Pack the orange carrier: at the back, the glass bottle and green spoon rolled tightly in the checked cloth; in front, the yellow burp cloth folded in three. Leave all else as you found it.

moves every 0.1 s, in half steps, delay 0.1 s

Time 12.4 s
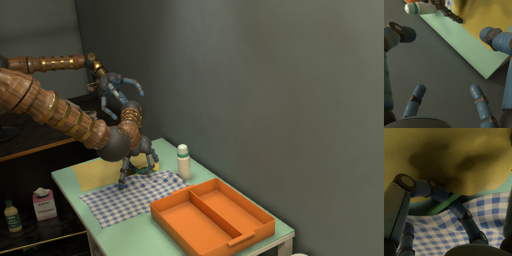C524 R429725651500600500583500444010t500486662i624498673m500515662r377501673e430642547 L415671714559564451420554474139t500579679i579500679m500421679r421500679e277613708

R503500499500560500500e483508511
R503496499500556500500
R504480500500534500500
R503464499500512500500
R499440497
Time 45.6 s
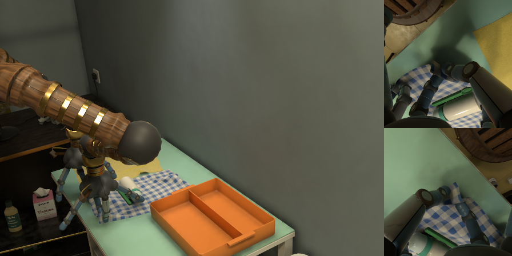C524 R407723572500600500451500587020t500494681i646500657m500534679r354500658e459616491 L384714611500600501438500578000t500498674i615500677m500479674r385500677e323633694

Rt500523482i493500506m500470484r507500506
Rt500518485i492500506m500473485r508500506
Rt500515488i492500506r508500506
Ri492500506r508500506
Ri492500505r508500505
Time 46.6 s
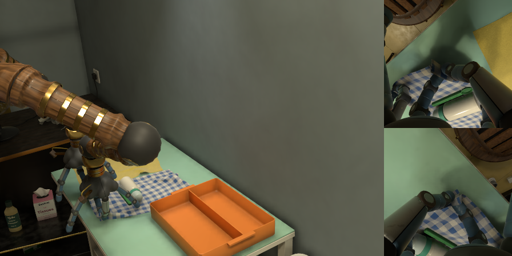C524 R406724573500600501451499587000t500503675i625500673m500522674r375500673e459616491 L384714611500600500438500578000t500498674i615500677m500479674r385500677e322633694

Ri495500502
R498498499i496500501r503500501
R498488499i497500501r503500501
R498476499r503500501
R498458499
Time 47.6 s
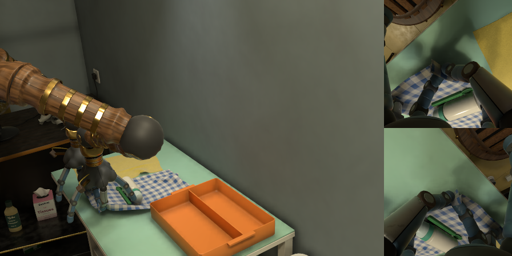C524 R406714573500600501451499587000t500503675i616500677m500522674r385500677e461612490 L384714611500600501438500578000t500498674i615500677m500479674r385500677e322633694

hold
R511476504496500498500 L508476511498506499500
R527454508495500497500 L520454522498512499500
R538452514495500497500 L532452529500514500500
R544462519495500497500 L540462531502514501500
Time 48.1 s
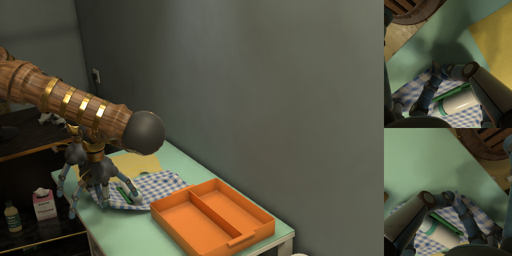C524 R409709574501600499451501587000t500503675i616500677m500522674r385500677e463608491 L386709614501600500441501581000t500498674i615500677m500479674r385500677e323630696

R548470524495500497500e518464526 L546470532500514500500m500523486
R550474525495500497500 L549474531500512500500
R554480527 L550478534
R554484527497500496500 L553482533501502498500
R555490528 L553490533
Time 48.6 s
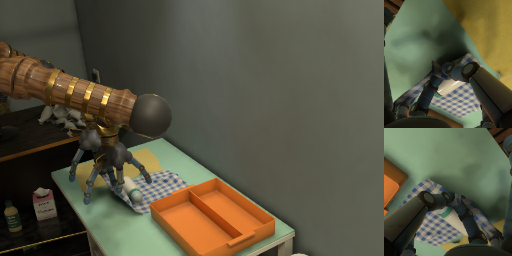C524 R423701581503600495451506587000t500503675i616500677m500522674r385500677e467600496 L399701622500600500451500587000t500498674i615500677m500479674r385500677e331622700

R555498528 L554498534
R555508528 L553508533502500501500
R554518527 L551516532
R549530522e499504518 L547528530
R544538519e497510519 L542538527
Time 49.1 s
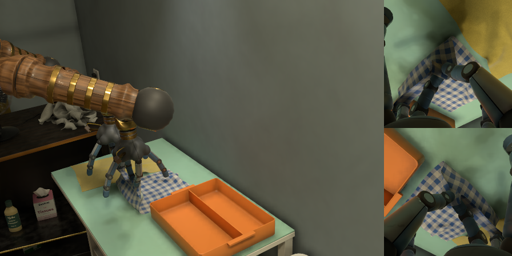C524 R438702589503600494451507587000t500503675i616500677m500522674r385500677e468598500 L414702630499600500451500587000t500498674i615500677m500479674r385500677e337619699

R539546517e494518519 L535546524
R531554514e492526519 L529552522
R524558511e490530518 L522558519
R516558504e488532514 L512560511
R502550496e488528509 L498550504
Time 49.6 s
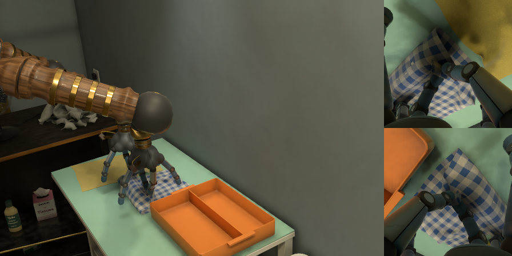C524 R447715595503600494451507587000t500503675i616500677m500522674r385500677e466603506 L424715636499600500451500587000t500498674i615500677m500479674r385500677e341622695

R491538491t500515489m500478488r499500500 L486540497m501522487
R490522490t500506494i508500496m500482492r492500496 L482528495t500494494i508500497m502517491r492500497
Rt500487502i517500491m500492500r483500491 Lt500511501i517500491m502507499r483500491
Rt500480503i525500485m500499504r478500486 L491508500t500522505i522500487m502500504r478500487
Rt500476505i517500489m501502505r480500486 Lt500520504i520500486m503497505r480500486
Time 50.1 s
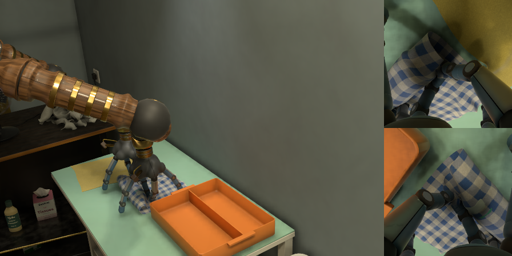C524 R447722595503600495451506587000t500500674i624500673m499520675r376500673e464607506 L424722636500600499451501587000t500500674i624500673m497481674r376500673e341626693

R499500497t500485503i513500489m501504504r486500489 Lt500514503i514500489m502494505r486500489
R500496500500500500500t500494501r491500493 L498496499t500505501i508500493m501496503r492500493
R504474502r496500497 L504474502
R509446505t500501500m500501500 L509446505m500499500
R507418504e518454496 L507418504m500501499e511462522
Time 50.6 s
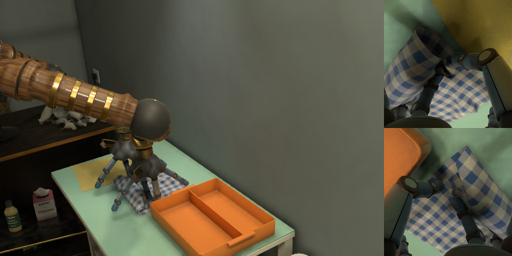C524 R448721594504600494451507587025t500478679i645500658m500522679r354500657e465606506 L424721636500600500451500587026t500522679i645500658m500477680r355500658e341625693

R496408503e518448496 L500408509t500502500m500499499e506456526
R478436506 L491436545500506500500t500507500m500493499e485460533
R459474512 L488474585500510500500t500513500m500488500e462466536
R449492518 L484494605499512502500t500512500m500488500e453470536
R448492520500502500500 L485494608499512502500e455470532
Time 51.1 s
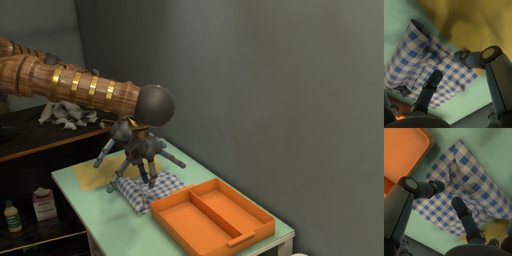C524 R445704596504600495451506587024t500478679i646500657m500522679r354500658e468597506 L424704646501600501455500589038t500529679i646500657m500471679r354500657e337615702

R450492516500514500500 L485494608500512500500e457472529
R451492514502528501500 L485492603500512500500e459472525
R451492514504542502500 L484492605500510500500e463474523
R451492514506554501500 L485492603500510500500e469474520
R452494513506556501500 L487492604501512498500e473476517
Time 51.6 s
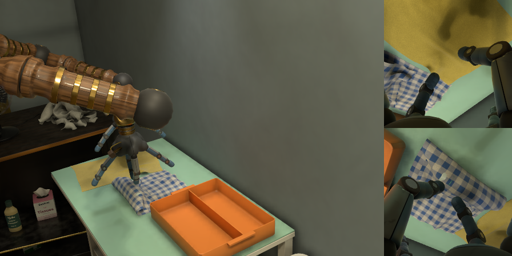C524 R431702602502600495470505595024t500478679i646500657m500522679r354500658e466603511 L420703676500600499465501594053t500537679i646500657m500464679r354500657e324607710

R451492514506556501500 L487494604503512499500e476478514
R451492514504556500500 L485494603502510501500e480480512
R457494513504552500500 L486492597500510500500e486482508
R473496508504532500500 L491494559
hold
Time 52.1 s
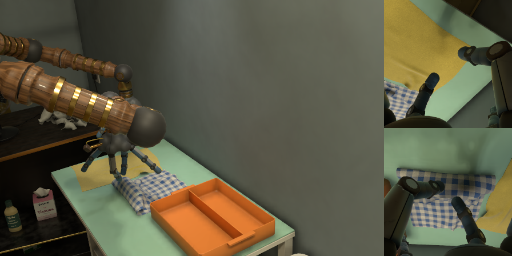C524 R418700606501600499522500597024t500478679i646500657m500522679r354500658e460616512 L417701704500600499476501597054t500537679i646500657m500464679r354500657e316601714

L499498497
R500500496
R499500497500500500500
hold
L500498496
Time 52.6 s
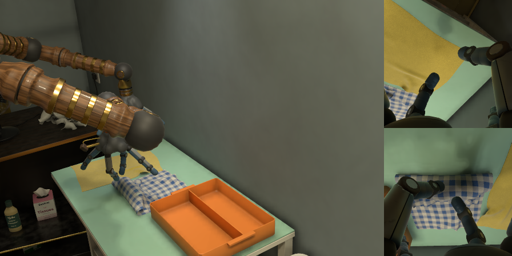C524 R417700606501600500527500596024t500478679i646500657m500522679r354500658e459617512 L416701707500600500476501597054t500537679i646500657m500464679r354500657e316600714

R499498497
hold
hold
hold
hold
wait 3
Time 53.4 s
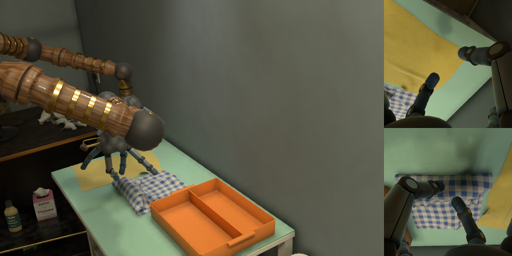C524 R417700607501600500527500596024t500478679i646500657m500522679r354500658e459617512 L416701707500600500476501597054t500537679i646500657m500464679r354500657e316600714

Rt500497501i499500501m500503501r501500501
Rt500477507i492500507m500522506r509500507
Rt500446508i479500515m500553507r521500514
Rt500438503i470500518m500569502r529500517
Rt500446495i473500514m500563494r526500513
Rt500463492m500539492
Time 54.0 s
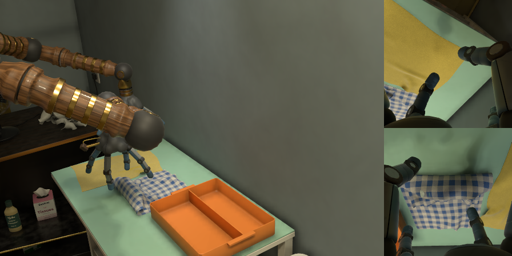C524 R417700607501600500527500596144t500418686i621500674m500582686r379500674e459617512 L416701707500600500476500597054t500537679i646500657m500464679r354500657e316600714

Rt500479494i493500503
Rt500490496m500507497
Rr501500501
hold
R497500496t500511500i494500500m500495500r506500500
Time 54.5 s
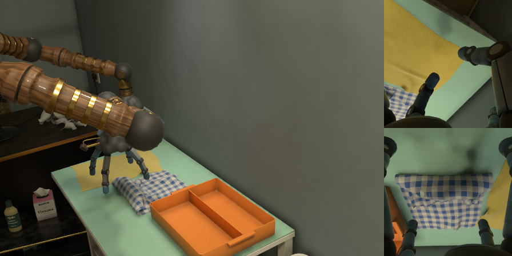C524 R417700607501600500527500596196t500389678i610500679m500610679r390500679e459617512 L416701707500600500476500597054t500537679i646500657m500464679r354500657e316600714

R497502496t500514501i489500500m500489500r512500500
R497504496t500512500i488500500m500488500r512500500
R497504496t500507500i488500500m500489500r511500500
R497506496t500505500i488500500m500489500r511500500
R497506496t500504500i488500500m500489500r511500500
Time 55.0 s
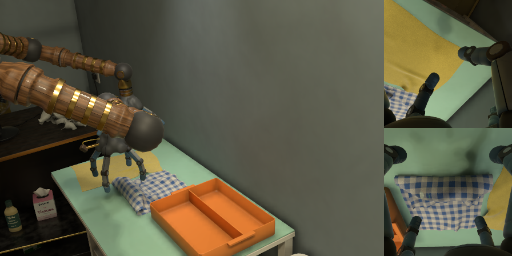C524 R417701606501600500527500596169t500405679i594500679m500594679r406500679e459617512 L416701707500600500476501597054t500537679i646500657m500464679r354500657e316600714

R496504495t500505500i488500500m500489500r511500500
R496504495t500507500i488500500m500489500r512500500
R498504495t500508500i488500500m500489500r512500500
R498504495t500509500i488500500m500489500r512500500
R497506496t500509500i488500500m500488500r512500500
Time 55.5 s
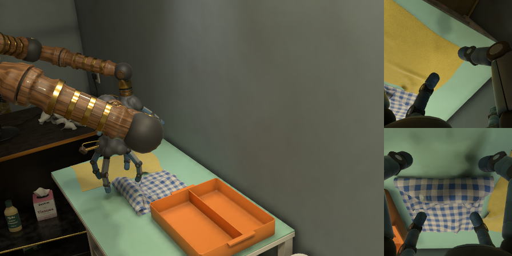C524 R416703606501600500527500596142t500416679i575500679m500577679r424500679e459618512 L416701707500600500476501597054t500537679i646500657m500464679r354500657e316600714

R497506496t500509500i488500500m500488500r512500500
R497504496t500509500i488500500m500488500r512500500
R497504496t500509500i488500500m500488500r512500500
R497504496t500511500i488500500m500488500r512500500
R497504496t500512500i488500500m500488500r512500500
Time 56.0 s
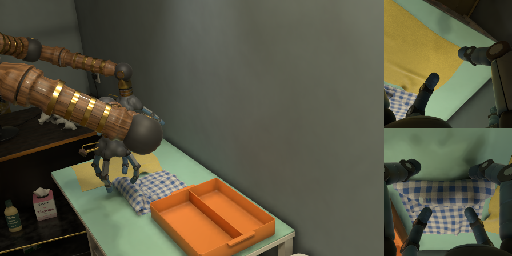C524 R416704606501600500527500596108t500431679i556500679m500559679r442500679e458619511 L416701707500600500476500597054t500537679i646500657m500464679r354500657e316600714

R496504495t500512500i488500500m500487500r513500500
R496506495t500512500i488500500m500487500r513500500
Rt500513500i488500500m500487500r513500500
R497504496t500513500i494500500m500494500r506500500
R496506498t500513500i495500500m500494500r505500500
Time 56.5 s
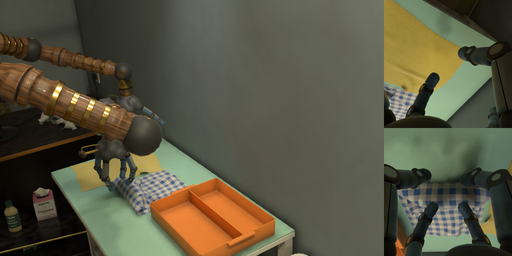C524 R415706605501600500527500596069t500451679i538500679m500540679r462500679e458620511 L416701707500600500476500597054t500537679i646500657m500464679r354500657e316600714

R495506497i499500500m500498500r502500500
R496504495t500505498i490500497m500489497r511500497
R498504495t500502500i499500500m500498500r501500500
R497508496t500503499i496500498m500496498r504500498
R499512497t500509497i490500496m500490496r510500496
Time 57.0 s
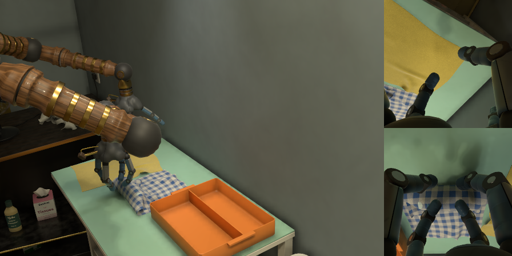C524 R415708605501600500527500596050t500463678i532500678m500532678r468500678e457621511 L416701707500600500476501597054t500537679i646500657m500464679r354500657e316600714

R503518499500498500500t500502501i502500501m500502501r497500501
R508528502t500501500i499500500m500499500r501500500
R519522508t500497502i507500503m500507503r492500503
R534502516m500505501e508488511
R546488525e512480516
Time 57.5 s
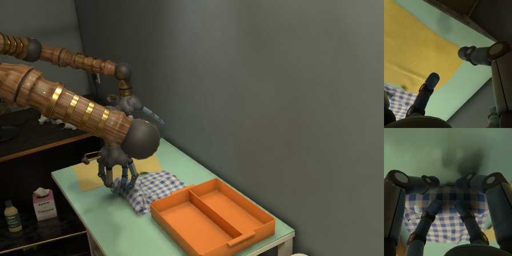C524 R417713607500600500526500597045t500466678i532500678m500531678r468500678e456623512 L416701707500600500476500597054t500537679i646500657m500464679r354500657e316600714

R553488529e509482516
R553494529i501500500e507486517
R555500528m500502501r498500500e506488519
R554506527e503492520
R554512527e499496522
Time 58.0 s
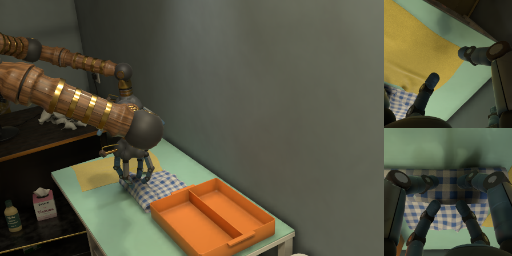C524 R432711615500600500526500597049t500465679i534500679m500534678r466500678e459618516 L416701707500600500476500597054t500537679i646500657m500464679r354500657e316600714

R548510524e499496522
R543498521e503490520
R539492521r501500500
R539494521 L499498497
R538498518
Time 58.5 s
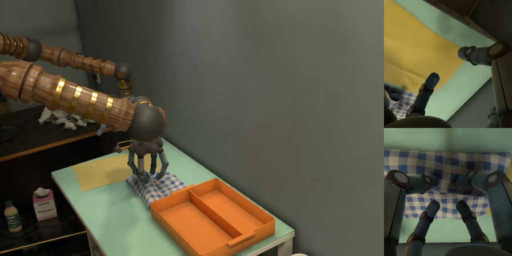C524 R444711622500600500526500597050t500465679i534499678m500535679r465500679e459615521 L416701707500600500476500597054t500537679i646500657m500464679r354500657e316600714

R538500518i501502501
R537500520
R537502520e500492525
R528492515i502501501
R511466506
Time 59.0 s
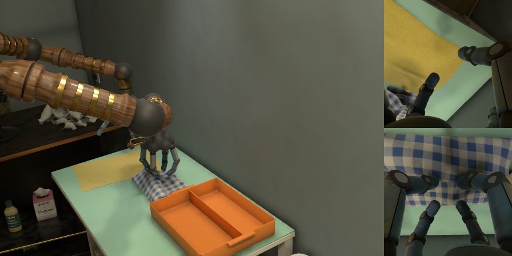C524 R455711628500600500526500597050t500465679i534501679m500535679r466500679e459614526 L416701707500600500476500597054t500537679i646500657m500464679r354500657e316600714

R483454489i501499500
R457470470
R440490460e501504473
R434496457e500506475
R446496466
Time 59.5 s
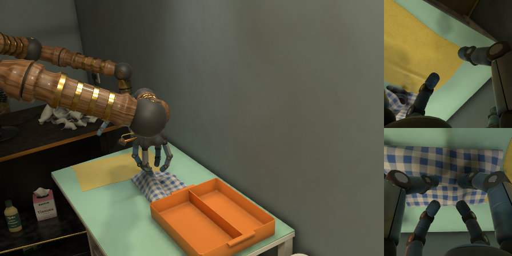C524 R446704623501600501526499597050t500465679i535500679m500535679r466500679e461612522 L416701707500600500476500597054t500537679i646500657m500464679r354500657e316600714

R474498481
hold
hold
hold
hold
